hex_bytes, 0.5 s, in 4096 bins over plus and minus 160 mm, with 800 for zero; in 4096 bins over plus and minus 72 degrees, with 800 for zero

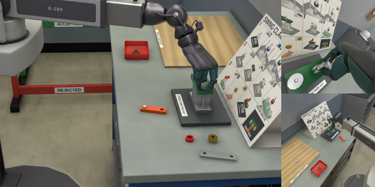R 223 682 1240, 8 100 1, 64 -4 -76, 21, tips 7 29 121, 24 65 123, 5 64 122, -8 28 65, -17 31 56. Camera 1661, 1 50 86, 100 -3 0

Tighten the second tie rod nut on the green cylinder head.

8147C25B780F7DB7668FD83777881080688180380E89F8077F481A8648047FE85D
